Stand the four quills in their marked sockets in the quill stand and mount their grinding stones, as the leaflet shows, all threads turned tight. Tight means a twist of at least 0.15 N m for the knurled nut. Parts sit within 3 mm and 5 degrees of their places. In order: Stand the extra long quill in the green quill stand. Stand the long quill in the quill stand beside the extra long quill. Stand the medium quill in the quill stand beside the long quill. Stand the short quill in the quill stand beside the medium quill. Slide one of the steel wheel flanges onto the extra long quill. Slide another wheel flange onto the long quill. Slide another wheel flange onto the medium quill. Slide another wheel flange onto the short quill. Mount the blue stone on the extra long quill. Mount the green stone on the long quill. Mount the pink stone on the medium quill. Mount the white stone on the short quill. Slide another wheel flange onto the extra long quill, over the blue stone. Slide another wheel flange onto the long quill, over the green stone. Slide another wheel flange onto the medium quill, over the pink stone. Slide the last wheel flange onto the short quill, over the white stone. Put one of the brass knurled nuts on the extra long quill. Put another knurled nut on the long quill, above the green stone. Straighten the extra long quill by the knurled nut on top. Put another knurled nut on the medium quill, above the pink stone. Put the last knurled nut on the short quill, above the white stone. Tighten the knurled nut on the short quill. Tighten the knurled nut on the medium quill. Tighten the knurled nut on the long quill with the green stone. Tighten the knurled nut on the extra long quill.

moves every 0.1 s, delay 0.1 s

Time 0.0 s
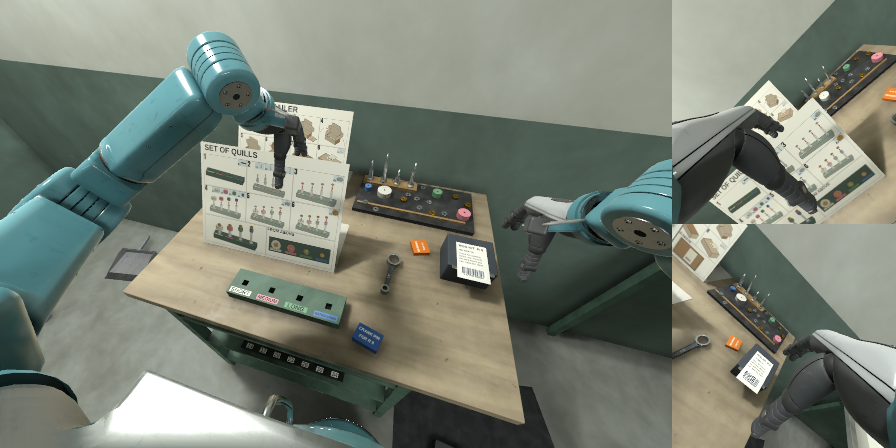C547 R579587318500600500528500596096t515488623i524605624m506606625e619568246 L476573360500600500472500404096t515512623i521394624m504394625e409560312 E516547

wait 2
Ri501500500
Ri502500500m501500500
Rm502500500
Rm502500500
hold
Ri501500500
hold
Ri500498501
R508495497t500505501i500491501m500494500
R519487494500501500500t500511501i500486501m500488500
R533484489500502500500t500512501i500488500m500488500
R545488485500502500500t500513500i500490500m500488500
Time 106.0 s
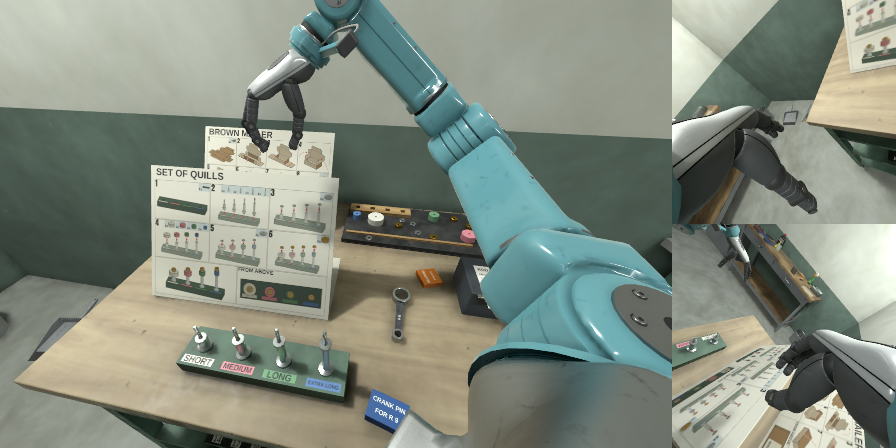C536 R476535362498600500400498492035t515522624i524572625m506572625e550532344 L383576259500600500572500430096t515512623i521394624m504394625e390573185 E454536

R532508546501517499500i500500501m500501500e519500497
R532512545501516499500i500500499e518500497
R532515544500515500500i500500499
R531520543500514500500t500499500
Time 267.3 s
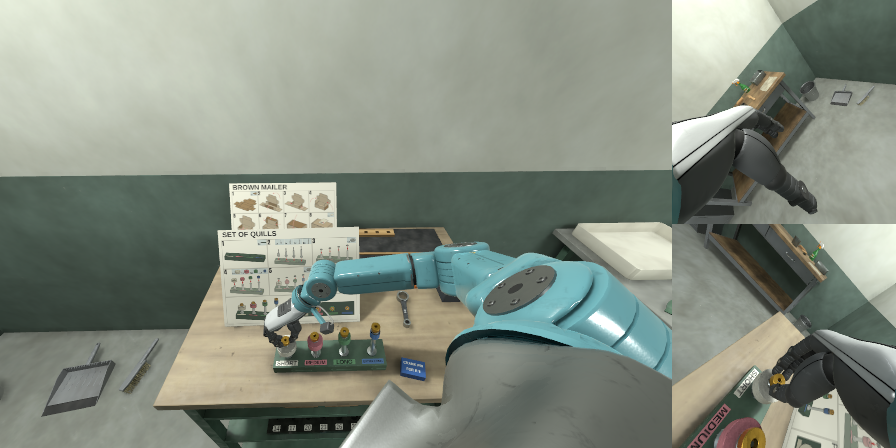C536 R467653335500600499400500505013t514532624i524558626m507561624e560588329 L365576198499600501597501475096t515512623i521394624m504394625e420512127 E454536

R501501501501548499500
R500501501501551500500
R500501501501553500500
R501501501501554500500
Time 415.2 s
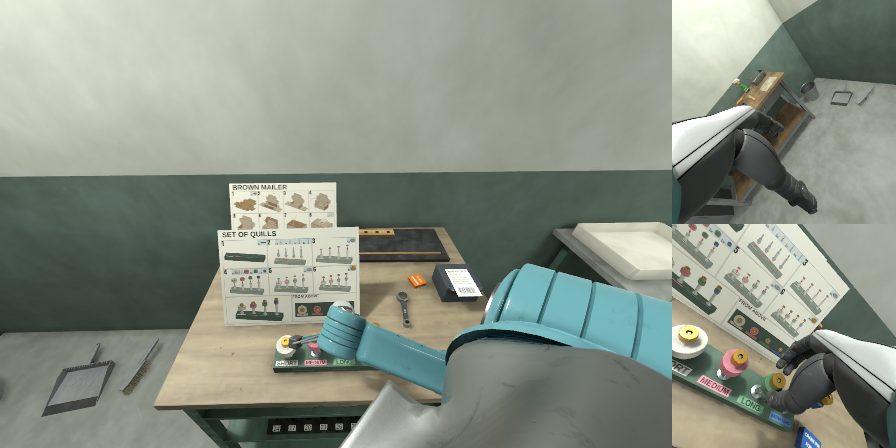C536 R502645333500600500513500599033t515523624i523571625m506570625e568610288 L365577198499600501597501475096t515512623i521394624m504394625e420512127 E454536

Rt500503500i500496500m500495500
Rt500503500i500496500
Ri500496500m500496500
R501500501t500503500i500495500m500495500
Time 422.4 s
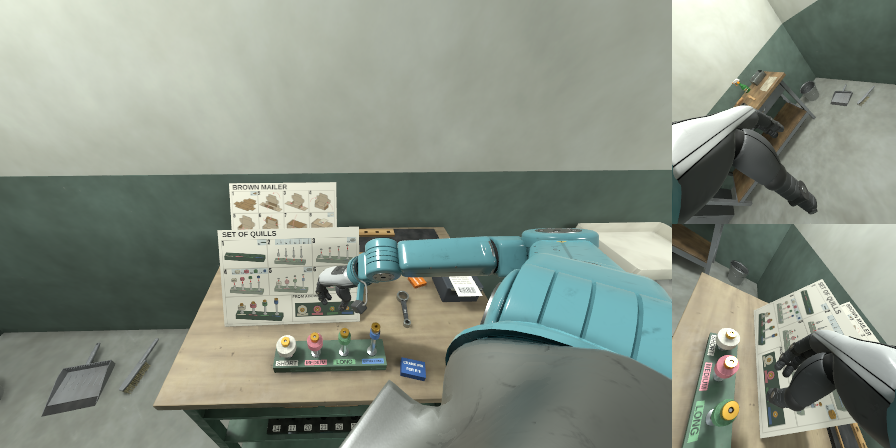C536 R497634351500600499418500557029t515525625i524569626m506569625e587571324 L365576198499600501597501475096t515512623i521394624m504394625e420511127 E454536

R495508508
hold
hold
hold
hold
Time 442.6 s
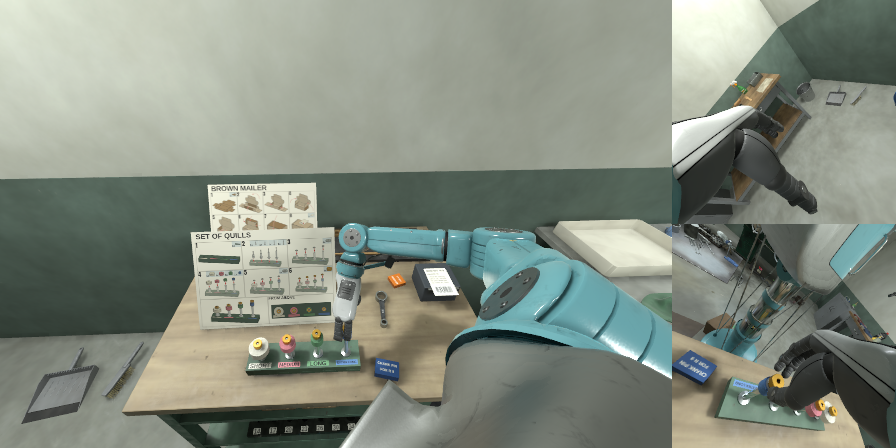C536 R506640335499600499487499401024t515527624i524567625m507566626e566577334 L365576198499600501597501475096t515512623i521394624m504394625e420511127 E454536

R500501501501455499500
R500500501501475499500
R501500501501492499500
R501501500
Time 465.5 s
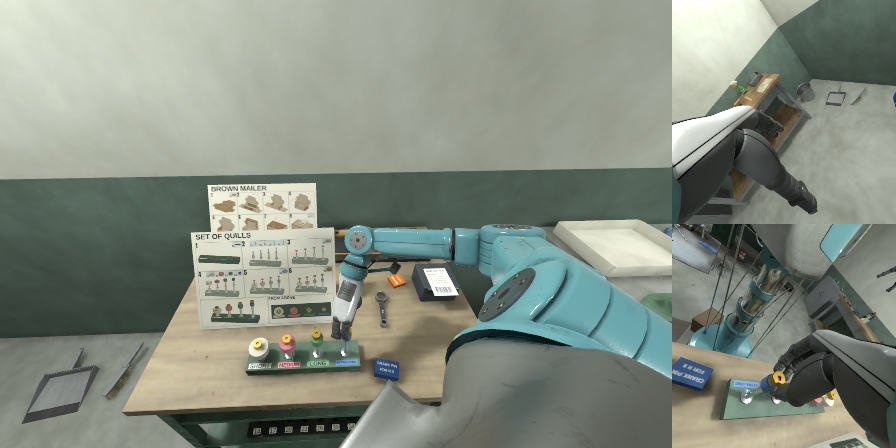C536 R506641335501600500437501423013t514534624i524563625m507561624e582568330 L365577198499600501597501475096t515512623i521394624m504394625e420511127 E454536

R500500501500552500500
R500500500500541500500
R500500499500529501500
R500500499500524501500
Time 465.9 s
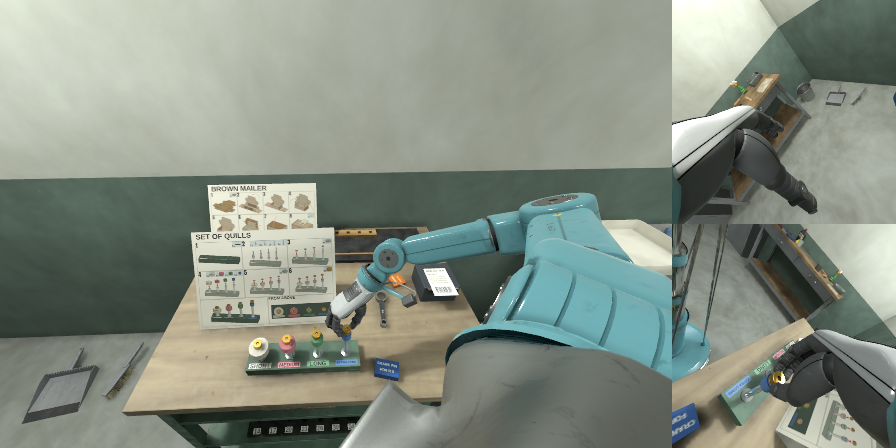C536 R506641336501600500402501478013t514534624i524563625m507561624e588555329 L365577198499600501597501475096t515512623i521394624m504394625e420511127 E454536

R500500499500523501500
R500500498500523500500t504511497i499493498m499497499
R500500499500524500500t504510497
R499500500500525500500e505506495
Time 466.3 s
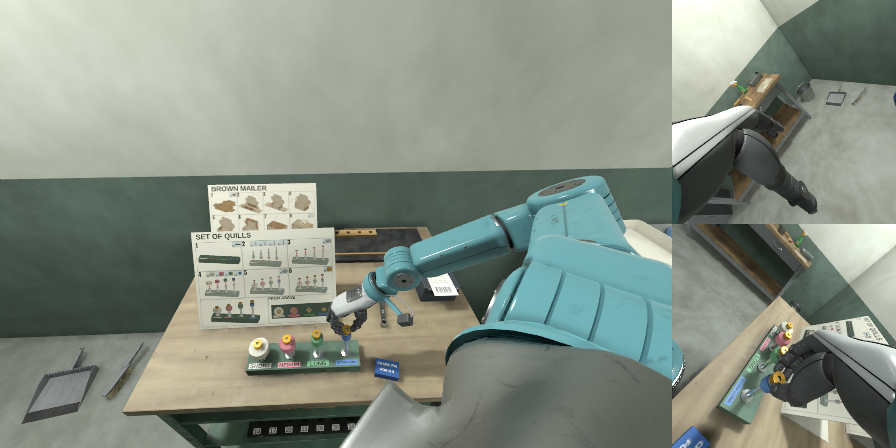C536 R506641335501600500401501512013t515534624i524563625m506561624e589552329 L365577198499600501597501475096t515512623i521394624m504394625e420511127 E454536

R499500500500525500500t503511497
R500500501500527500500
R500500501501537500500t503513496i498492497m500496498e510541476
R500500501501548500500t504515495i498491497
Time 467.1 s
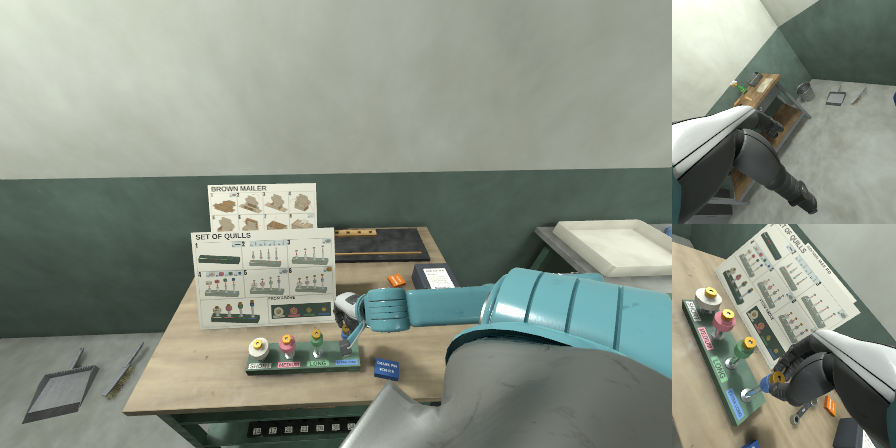C536 R506641336500600500463500593013t516534624i524563625m506560624e589586309 L365577198499600501597501475096t515512623i521394624m504394625e420511127 E454536

R498499498500532499500
R498499498500512499500t502514495m500496498
Rt502511497i498492498m500497499
Rt502508498i498493498m500499500
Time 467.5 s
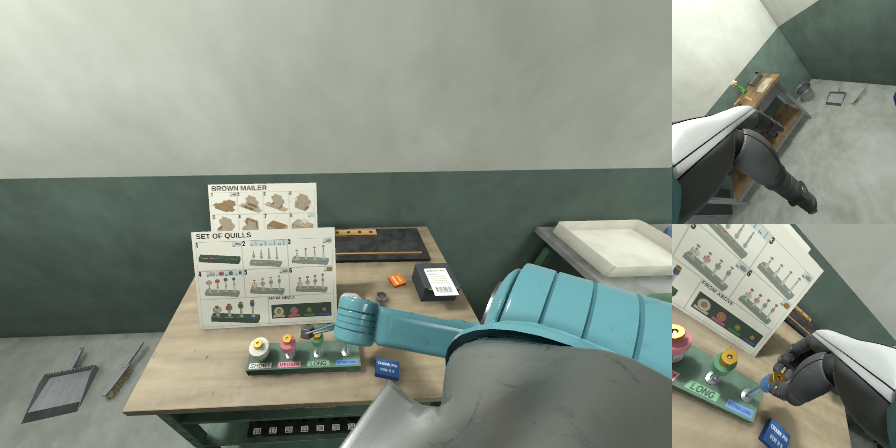C536 R506640335500600500511500599013t516534624i525563625m506561624e576602301 L365576198499600501597501475096t515512623i521394624m504394625e420511127 E454536

R499500500
hold
Rt502508498i499494498
Rt502507498
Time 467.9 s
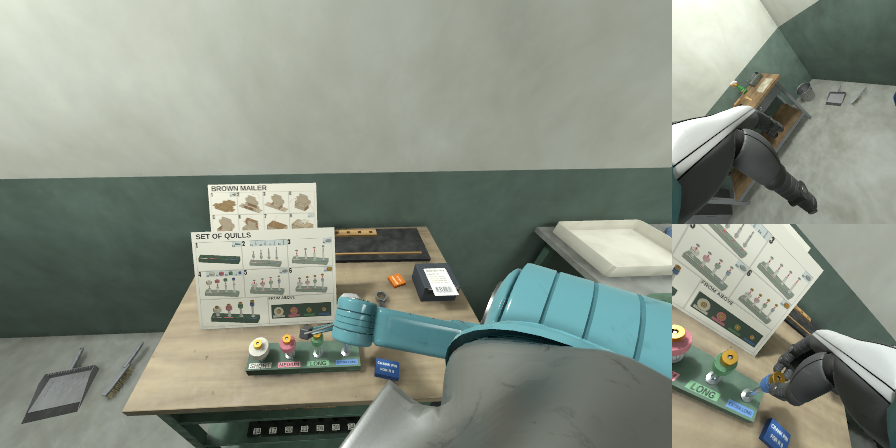C536 R506640335500600500511500599014t516533624i524563625m506561624e576602301 L365576198499600501597501475096t515512623i521394624m504394625e420511127 E454536

R500500500500499500500t501504499i499497499m500499500
R500500500500498500500t500501500i499500500m500501500
R500500500500495500500t500499500i500501500
R500500500500491500500t500499500i500501500m500502500
R500500500500479500500t500498500i500502500m500503500
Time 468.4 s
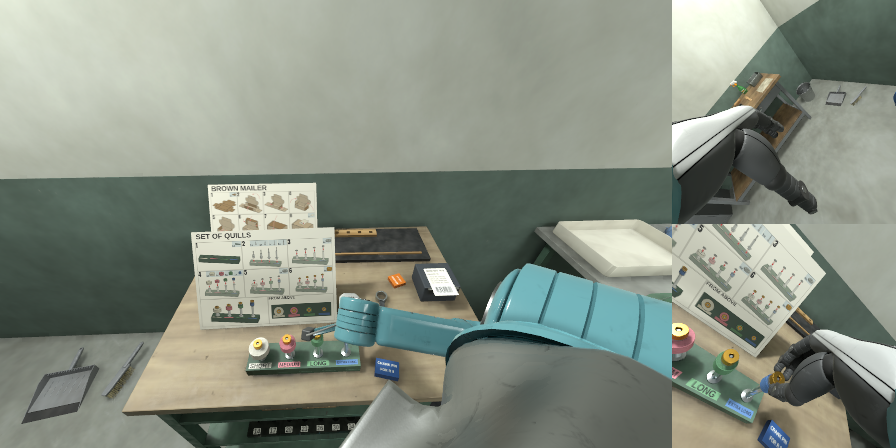C536 R506640336500600500505500600017t515532625i524564626m506562624e577601302 L365576198499600501597501475096t515512623i521394624m504394625e420511127 E454536

R501500501500462500500t500497500i500503500m500503500
R501500500500451500500i500502500e541437533
R500500499500447500500
R499500500499447500500m500499500
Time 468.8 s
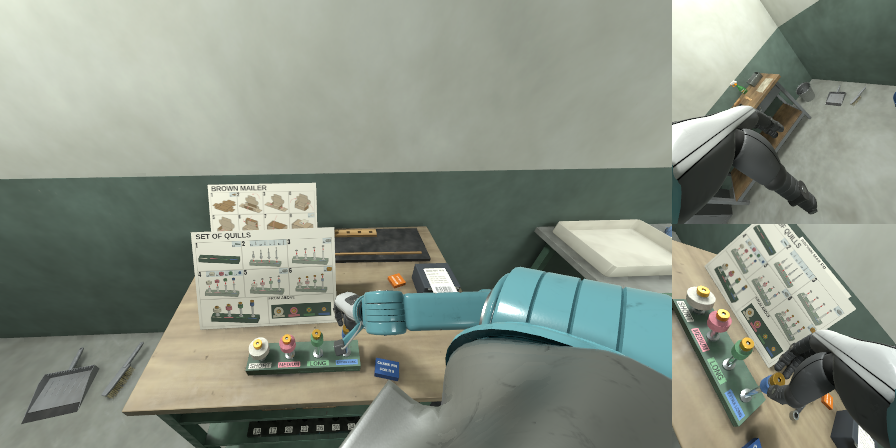C536 R506640336501600501442500582023t515529625i524567625m506565624e592577314 L365576198499600501597501475096t515512623i521394624m504394625e420511127 E454536

R499500499499447501500t500499500i500499500m500500501
R500500500499453501500m500501501
R501499500499465500500
R500499502499474500500t500499500m501501500
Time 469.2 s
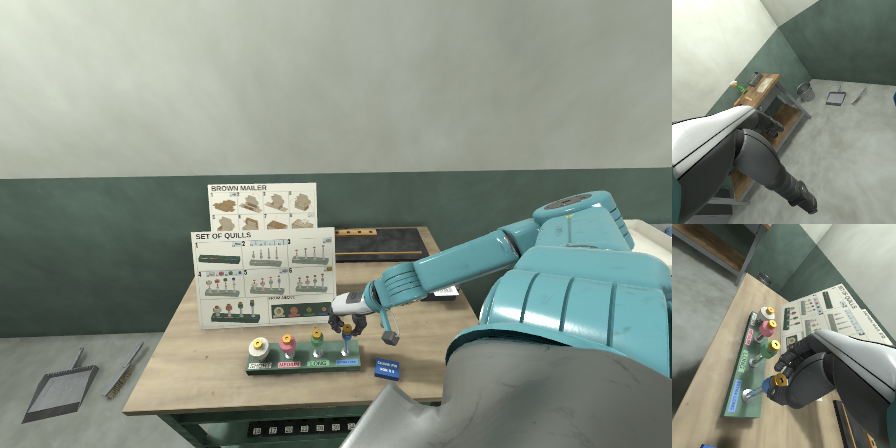C536 R506640335501600500404501529023t515528625i524566625m506566625e591554327 L365576198499600501597501475096t515512623i521394624m504394625e420511127 E454536

R500500501500476500500
R500500501500476501500
R501500501500476500500
R500500501500475500500
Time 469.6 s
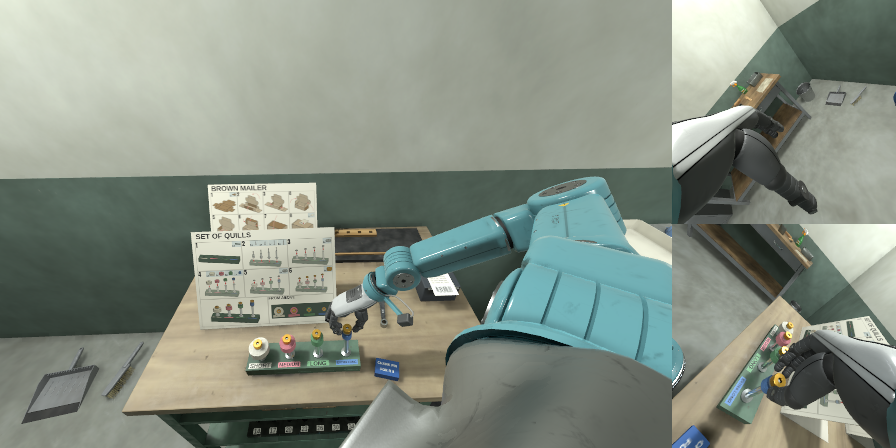C536 R506640336501600501400501495024t515527625i524566625m507566625e589553329 L365576198499600501597501475096t515512623i521394624m504394625e420511127 E454536

R500500499499475500500
R499499499499474501500
R499499499500465500500
R500500500500454500500
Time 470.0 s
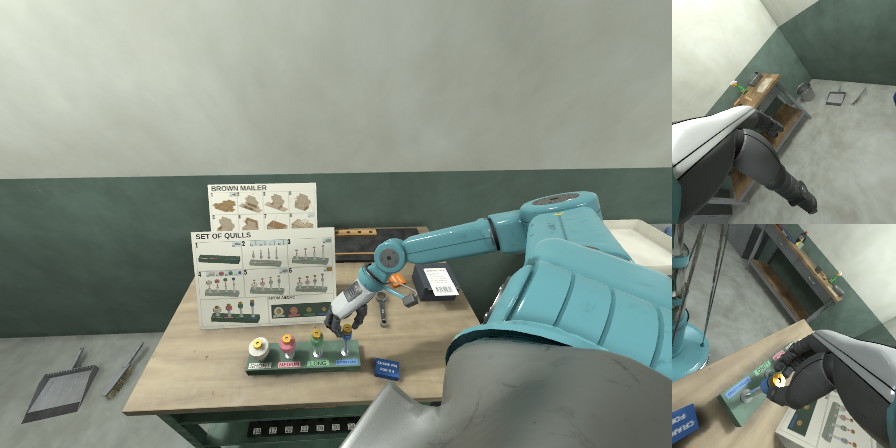C536 R506640336500600500408500461024t515527625i524566625m507566625e588558329 L365576198499600501597501475096t515512623i521394624m504394625e420511127 E454536

R499500500500448500500
R499500500500447500500
R500500500500447499500
R500500500500447499500e458516513
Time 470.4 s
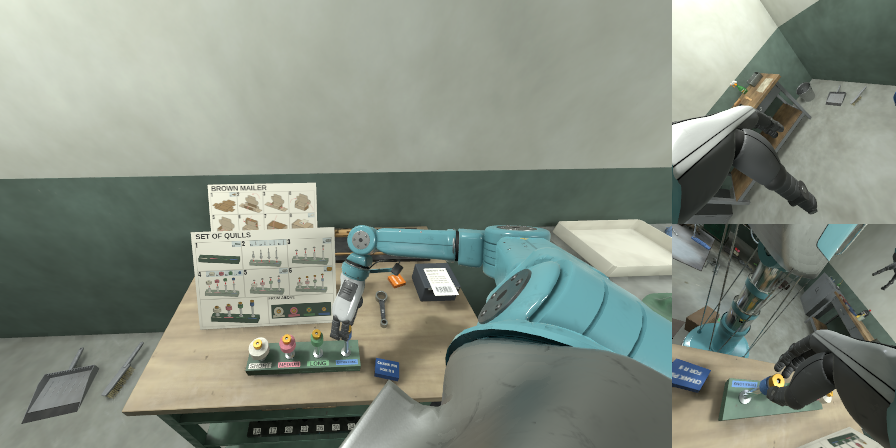C536 R506640335499600499468499405024t515527625i524566625m507566625e573576331 L365576198499600501597501475096t515512623i521394624m504394625e420511127 E454536

R500501500501447499500
R500501501501448499500
R501500501501464499500
R501500501501485499500
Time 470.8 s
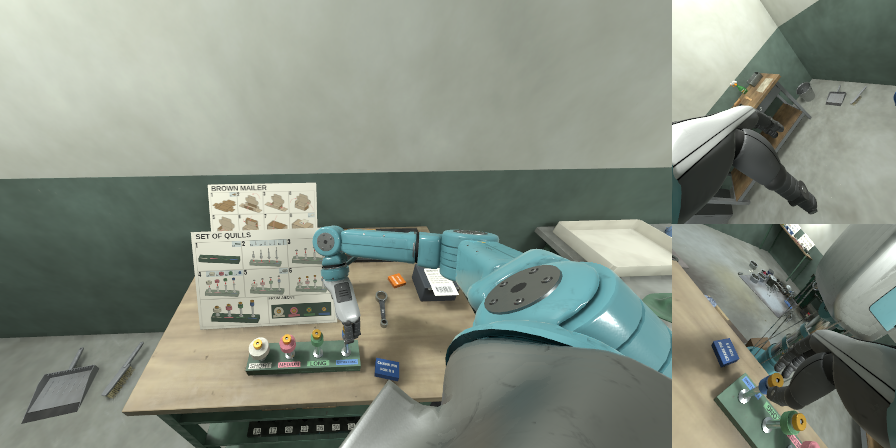C536 R506640335499600499535499406024t515527625i524566625m507566625e559580335 L365576198499600501597501475096t515512623i521394624m504394625e420511127 E454536

hold
R500501500
Rt500503500i500498500m500498500
Rt500506500i500495500m500495500
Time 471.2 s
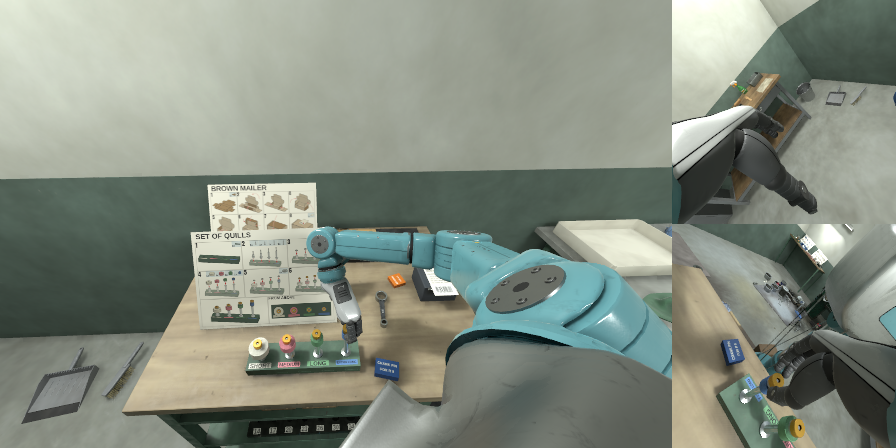C536 R506640335500600500537500407024t515527625i524566625m507566625e558580335 L365576198499600501597501475096t515512623i521394624m504394625e420511127 E454536

R500500500500501500500i500495500
R501500500500502500500t500504499i500498499m500498499
R501500500500505500500t501510497i499496498m499497498
R500500500500521500500t501516494i499493497m499494497
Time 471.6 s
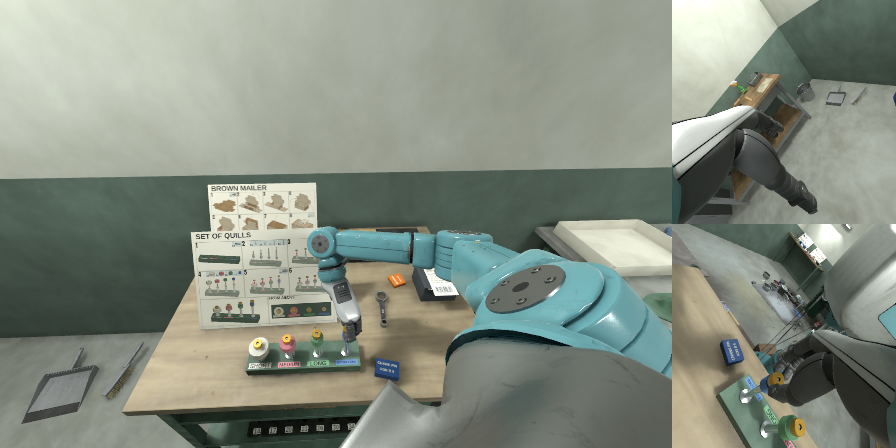C536 R506640335500600500534500406016t515532624i524563625m507562625e558580335 L365576198499600501597501475096t515512623i521394624m504394625e420511127 E454536

R500500500500540500500t502517494i498492497m499493497
R501500500500551500500i498491498
R500500500500554500500m500493497e541480492
R500500500500555500500i499490497
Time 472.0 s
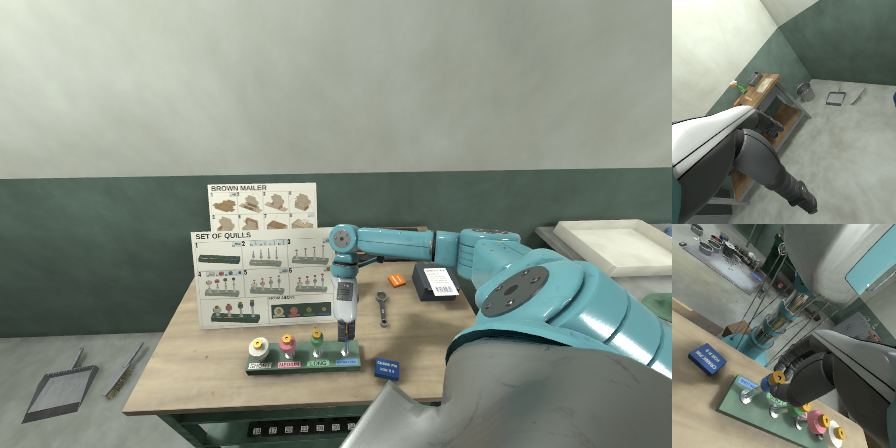C536 R506640335501600500468500405013t514534624i524563625m506561624e572575332 L365576198499600501597501475096t515512623i521394624m504394625e420511127 E454536

R500500500500555501500
R500500500500554501500
R501500501501553500500
R500500500501544500500
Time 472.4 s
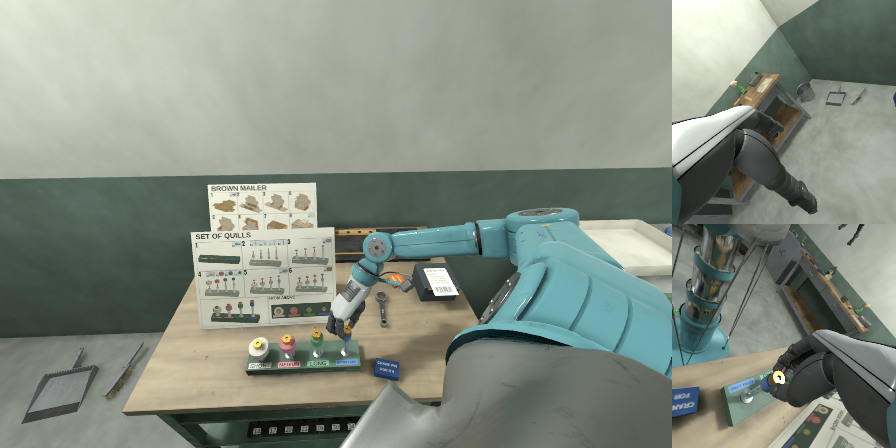C536 R506641336501600500410501456013t514533624i525562625m506561624e586560329 L365576198499600501597501475096t515512623i521394624m504394625e420511127 E454536

R500500499500532501500
R500500499500526501500
R500500499500524501500
R500500499500523501500
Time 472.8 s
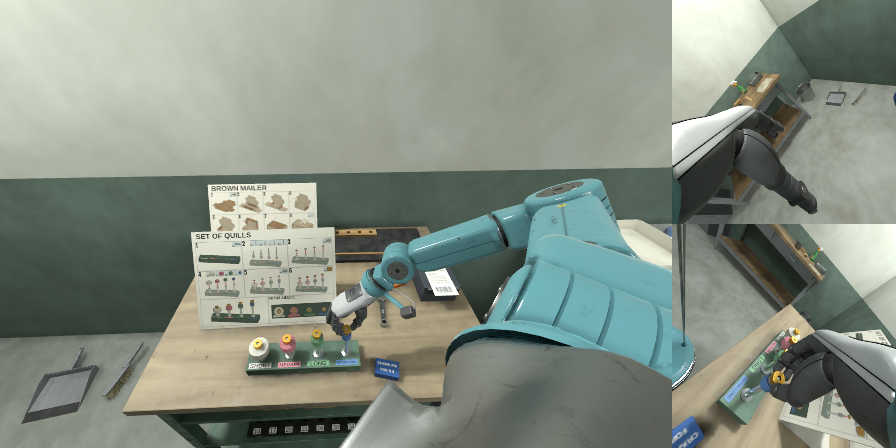C536 R506641336501600500400501497013t514533624i525562625m506561624e589552329 L365576198499600501597501475096t515512623i521394624m504394625e420511127 E454536

R500500499499524500500
R499500499499525500500e505507494
R499500500500525500500t505516495m500494498
R500500501501526500500e510523485
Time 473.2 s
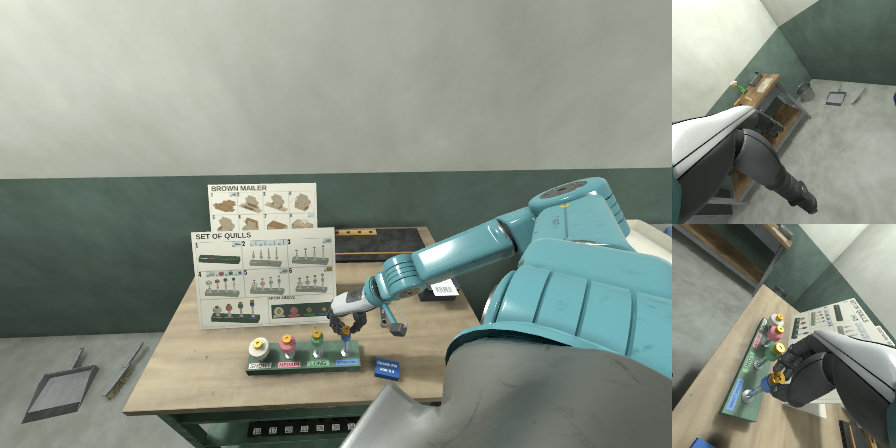C536 R506641335501600499405501532013t514533624i525562625m506561624e591554327 L365577198499600501597501475096t515512623i521394624m504394625e420511127 E454536

R500500501501535500500e512545472
R501500501500546500500
R501500501500553500500
R499500500501555500500
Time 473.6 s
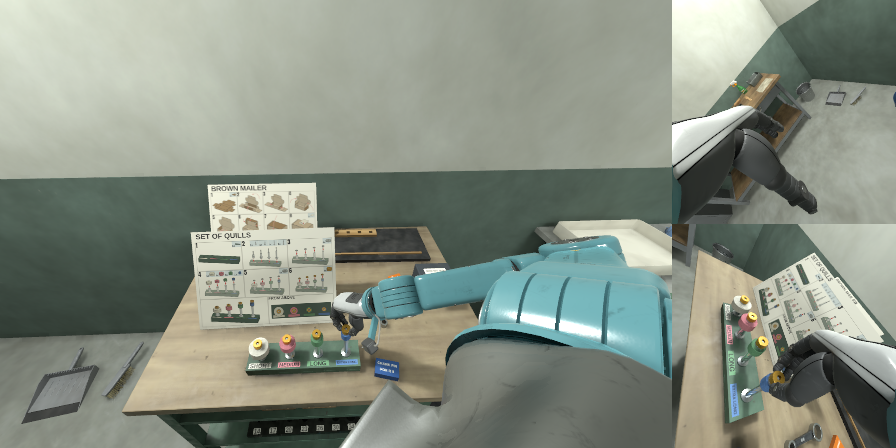C536 R506641336500600500442500581013t515534624i525562625m506561624e593578312 L365576198499600501597501475096t515512623i521394624m504394625e420511127 E454536

R498500499500554500500
R498500499500552500500e449560469
R498500499500536499500t504515495i497490497m500495498
R498499498500515499500
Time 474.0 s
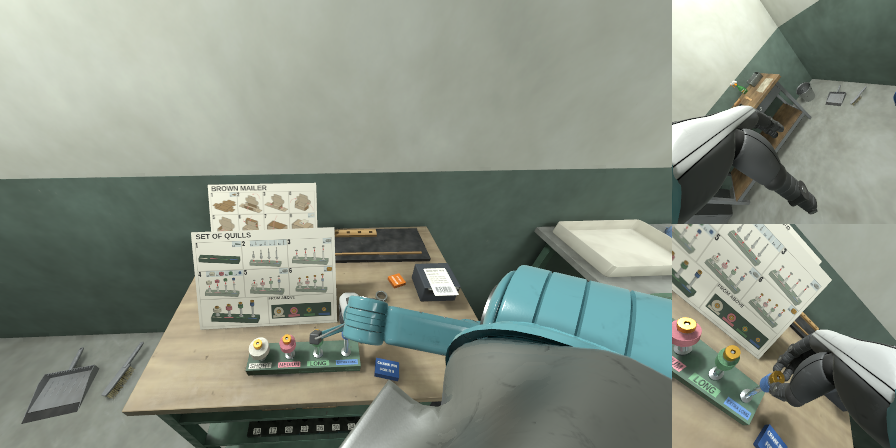C536 R507641336499600500508500600013t515534624i525562625m506561624e577603298 L365576198499600501597501475096t515512623i521394624m504394625e420511127 E454536

hold
hold
R499500500
Rt503514496
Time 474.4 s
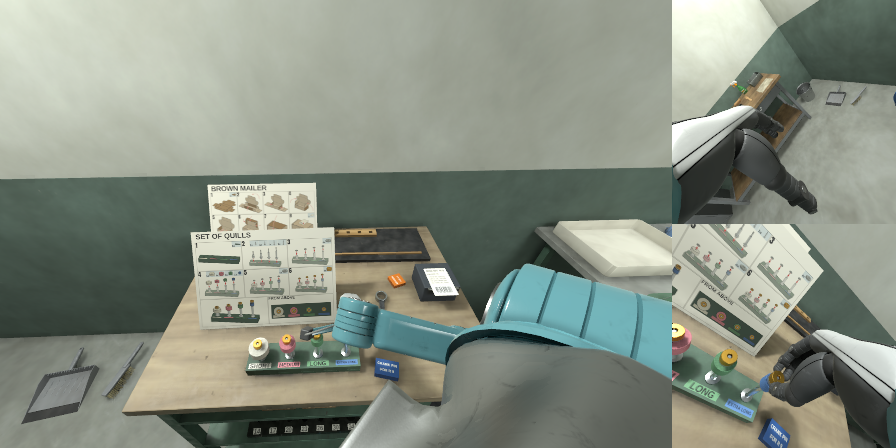C536 R506641335500600500510500599013t516534624i524563625m506561624e575604298 L365576198499600501597501475096t515512623i521394624m504394625e420511127 E454536

Rt502508497i499494498m500497499
R500500500500499500500t500501500i500499500m500499500
R500500500500496500500t500499500i500501500m500501500
R500500500500491500500t500499500i500502500m500502500
R500500500500482500500t500499500i500502500m500503500
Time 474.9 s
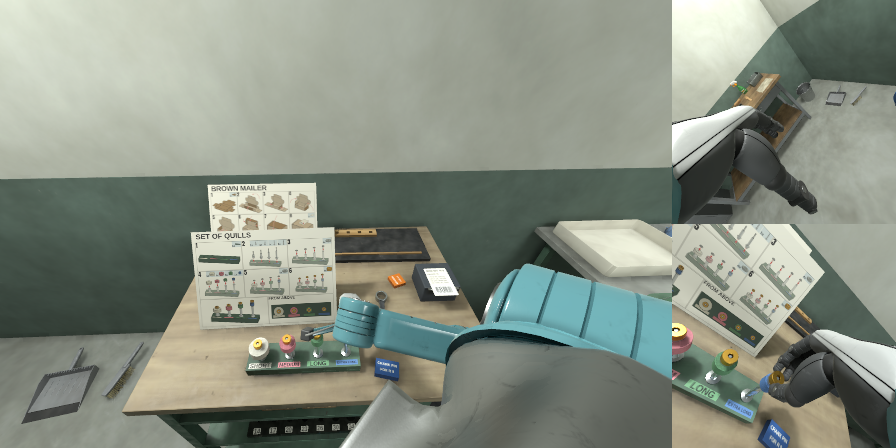C536 R506641336500600500506500600016t515531624i524564626m506561624e578602299 L365576198499600501597501475096t515512623i521394624m504394625e420511127 E454536

R500500500499467500500t500498500i500502500m500503500
R500500500499454500500i500502500e541445531
R500500500500449500500i500501500
R500500500500448501500t500499500
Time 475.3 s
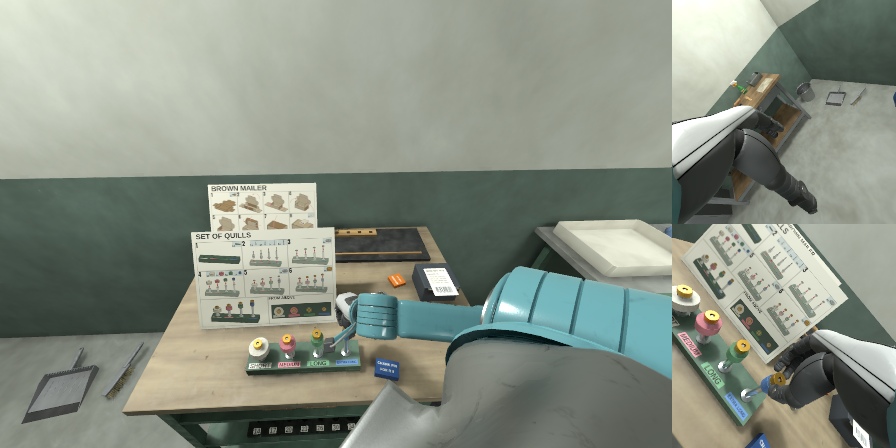C536 R506641336501600500455500589021t515530624i524566625m506564624e592582310 L365576198499600501597501475096t515512623i521394624m504394625e420511127 E454536

R499500500499447501500t500498500m500501500
R499499499499451500500
R500499500499463500500m500501501
R501499501499473501500i499500500
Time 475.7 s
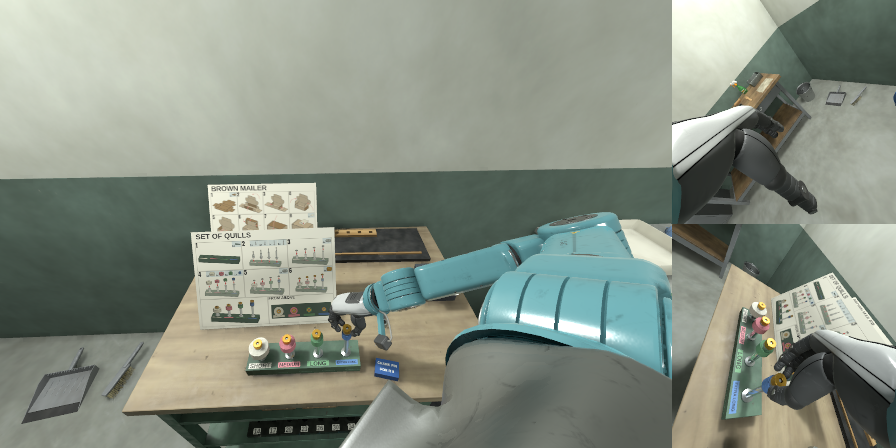C536 R506641335501600500407501537023t515528624i524566625m506565625e592556326 L365576198499600501597501475096t515512623i521394624m504394625e420511127 E454536

R501500501499476501500
R501500502500477500500
R500500502500477500500
R500500500500476500500
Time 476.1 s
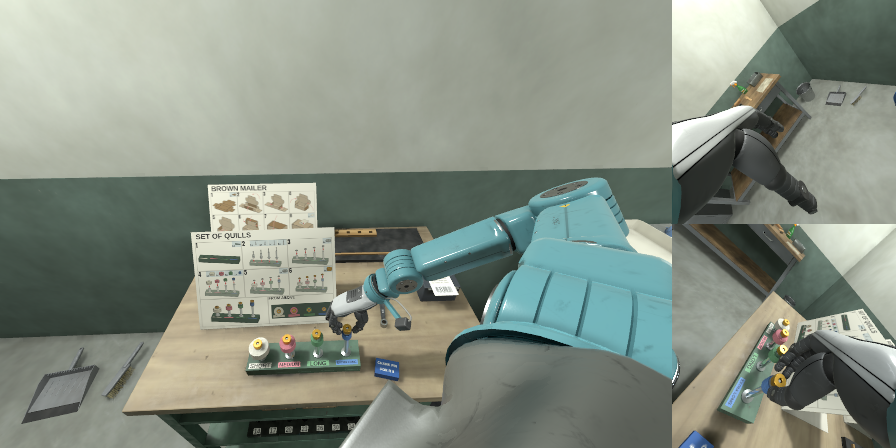C536 R506641336501600500400501507024t515528624i523566625m506566625e590553329 L365576198499600501597501475096t515512623i521394624m504394625e420511127 E454536

R499500499500475500500
R499500499500475500500
R499499499500468500500
R500499499500457500500
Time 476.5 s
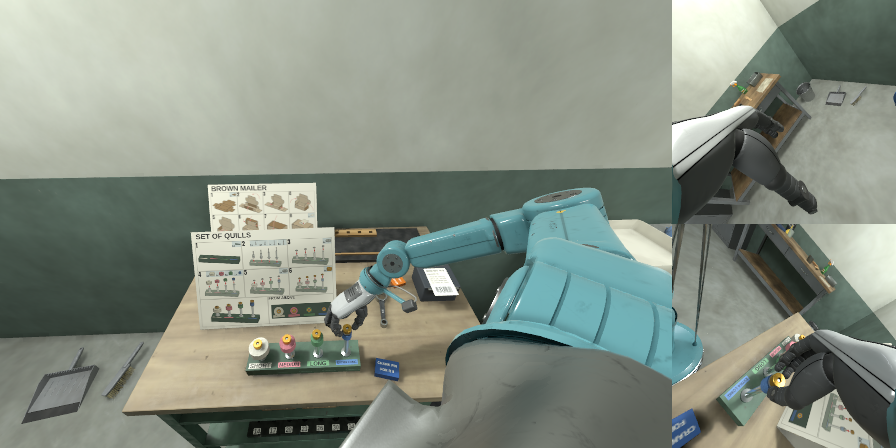C536 R506641336501600501406501467024t515528624i523566625m506566625e587560329 L365576198499600501597501475096t515512623i521394624m504394625e420511127 E454536

R500500500499450500500
R500500500499448500500
R499500500500448500500
R500500500501448500500e459519513
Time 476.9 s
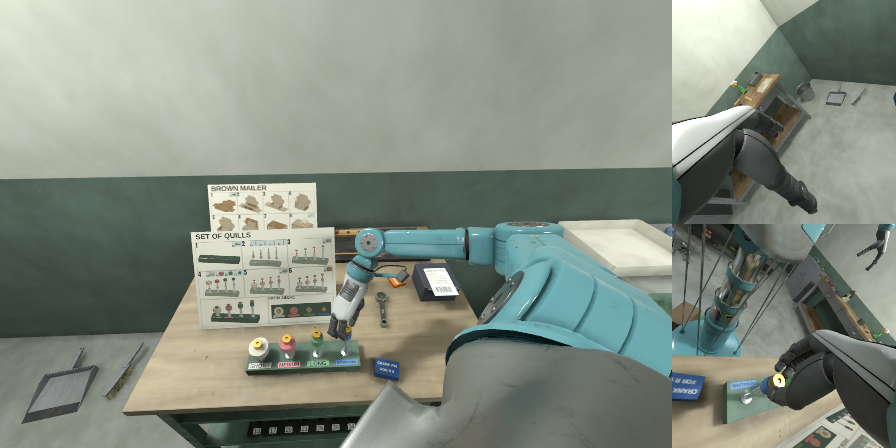C536 R506640335499600499451499413024t515528624i523566625m506566625e574576331 L365576198499600501597501475096t515512623i521394624m504394625e420511127 E454536

R500500500501461499500
R500500501501481498500
hold
R501501500
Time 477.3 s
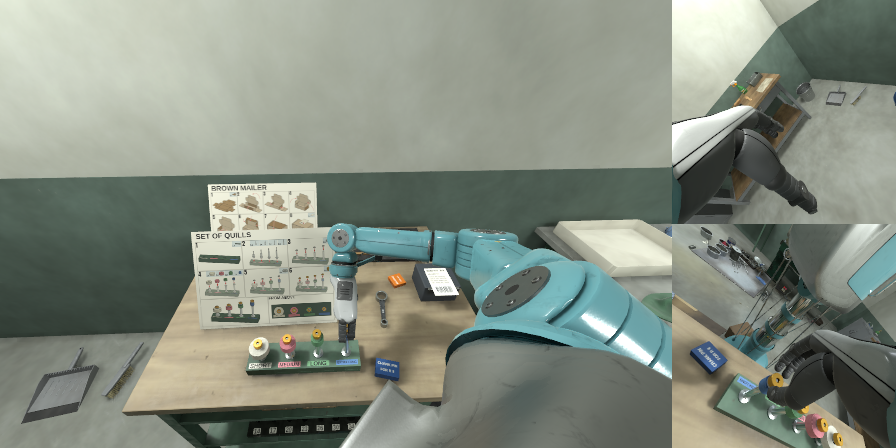C536 R506640335500600500494500400024t515528624i523566625m506566625e566578333 L365576198499600501597501475096t515512623i521394624m504394625e420511127 E454536

hold
hold
R500500500500501500500t500503500i500496500m500496500
Rt500505500i500495500m500495500
R500500500500503500500i500495500m500495500
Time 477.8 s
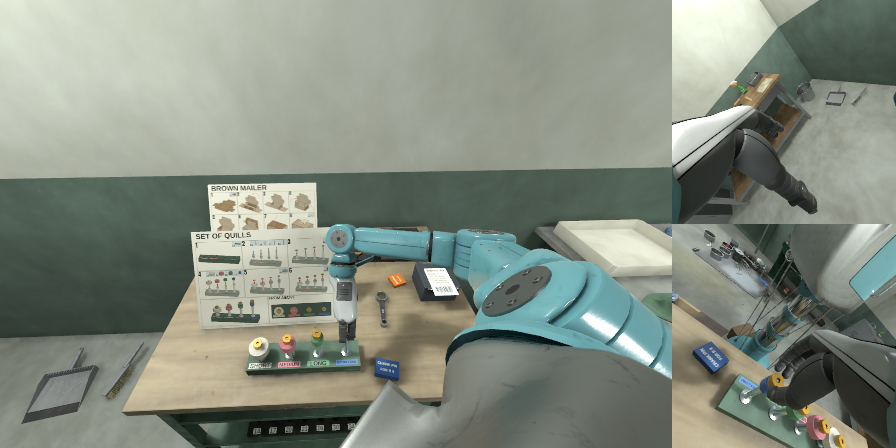C536 R506640335500600500493500400021t515529624i523564626m506564626e566578333 L365576198499600501597501475096t515512623i521394624m504394625e420511127 E454536

R500500500500506500500t500504500i500495500m500496500
R500501500500518500500t501507498i500496499m500496498
R500501500500530500500t502516494i499493497m500493496
R501500500500536500500t503522492i498491496m500491495
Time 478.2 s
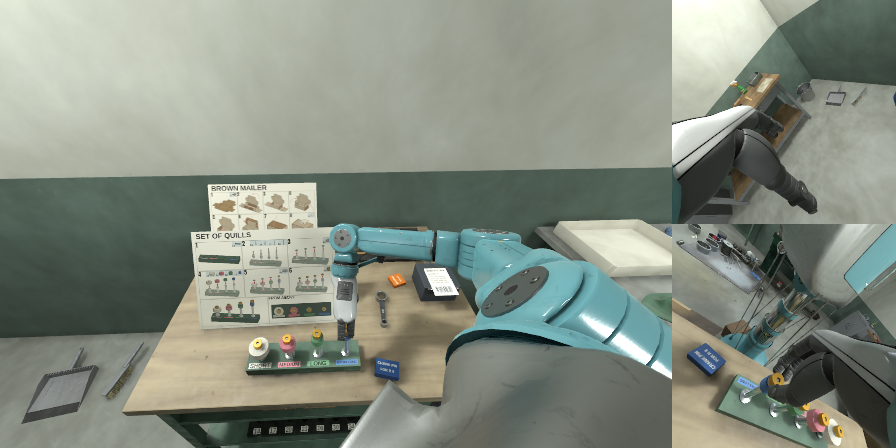C536 R506640335501600500475500403015t515531624i524561626m506560625e572576332 L365576198499600501597501475096t515512623i521394624m504394625e420511127 E454536

R501500500500535501500e528478495
R500500500500530501500t503521493i498489497m499489496
R500499500500525500500t504521492
R500499500500522500500i498489496
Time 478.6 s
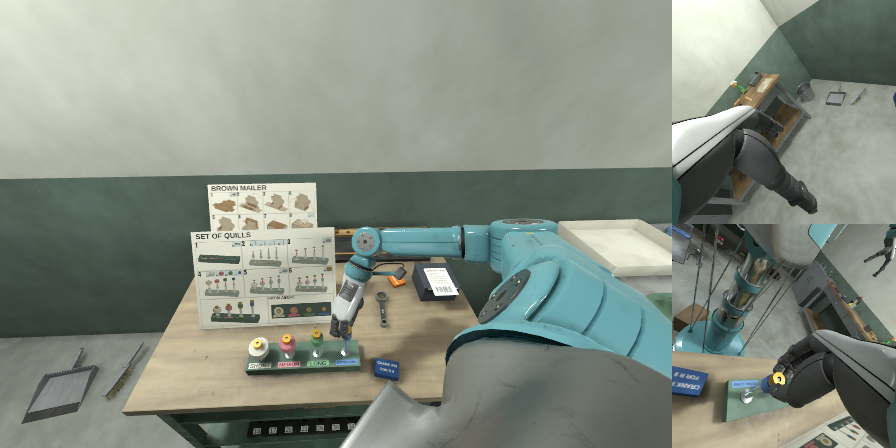C536 R506640335500600500433500425012t514533624i524560625m506560625e581568330 L365576198499600501597501475096t515512623i521394624m504394625e420511127 E454536

R500500501500521501500
R500500500500520501500t505519493i498490496m500491495
R500500500500520500500
R500500500500521500500
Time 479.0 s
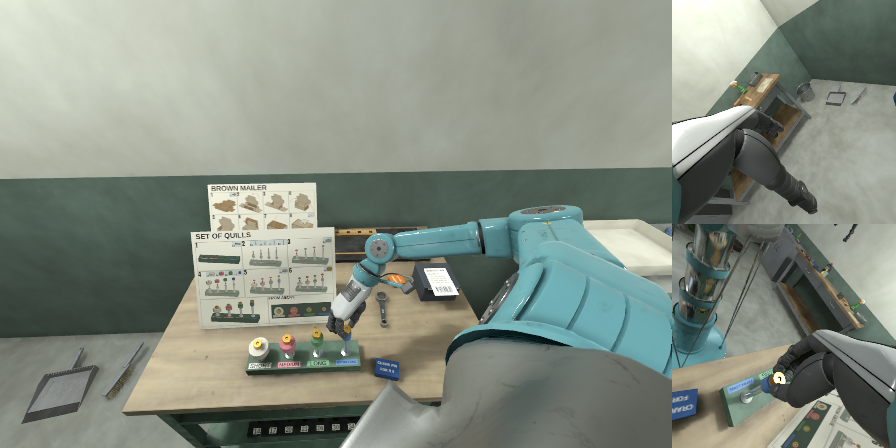C536 R506640336500600500416500446012t514533623i524560625m505560625e585563329 L365576198499600501597501475096t515512623i521394624m504394625e420511127 E454536

R500500500500521500500
R500500500500521500500
R500500500500521500500
R500500500500521500500
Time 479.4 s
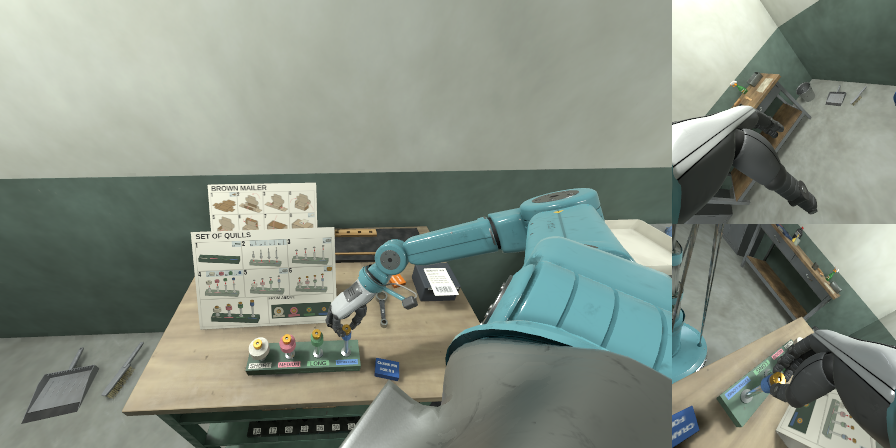C536 R506641336500600500402500478012t514533623i524560625m506560625e588555329 L365576198499600501597501475096t515512623i521394624m504394625e420511127 E454536

R500500499500521500500
R500500499500521500500t507520493
R500500500500521500500
R500500500500521500500
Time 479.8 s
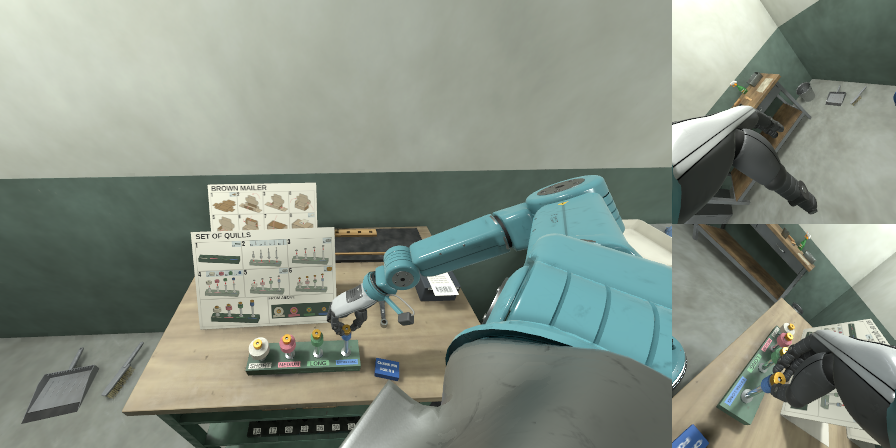C536 R506641335500600500400500508012t513534623i524560625m506560625e589552329 L365576198499600501597501475096t515512623i521394624m504394625e420511127 E454536

R500500500500521500500
R499499501500516500500
R499499501500511500500
R499500501500508500500
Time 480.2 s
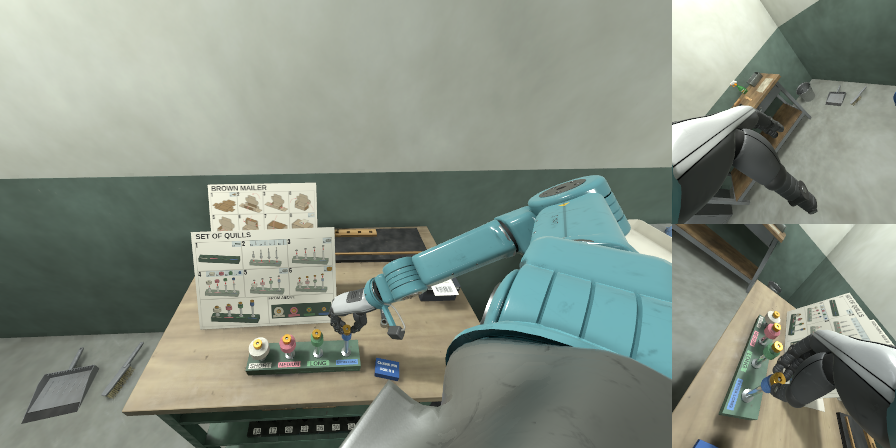C536 R506641335501600500405501533012t513534623i524560625m506560625e590553328 L365576198499600501597501475096t515512623i521394624m504394625e420511127 E454536

R500500500500507500500t509520493i497490496m500490496
R500500500500500500500
hold
hold
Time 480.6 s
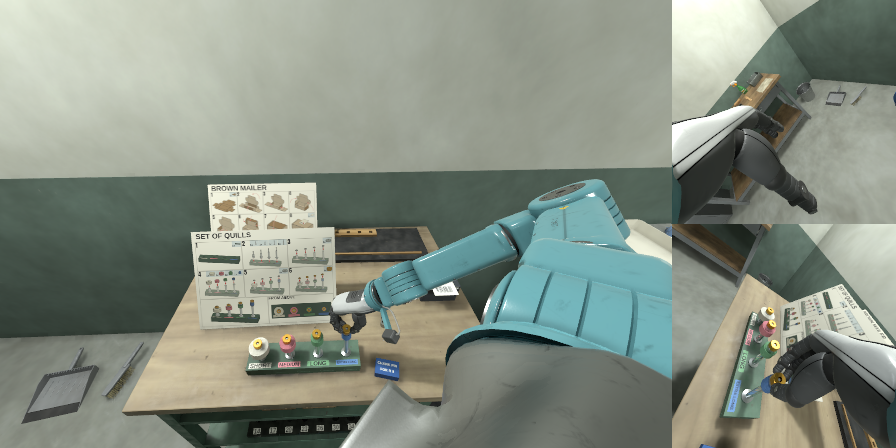C536 R506641335500600500407500537012t514533624i524560625m506560625e590553328 L365576198499600501597501475096t515512623i521394624m504394625e420511127 E454536

hold
hold
R500500500500499500500t507518494i498490497m500492497
R500500500500497500500t503508498i499496499m500496499
R500500500500493500500t499500500i500501500m500501500
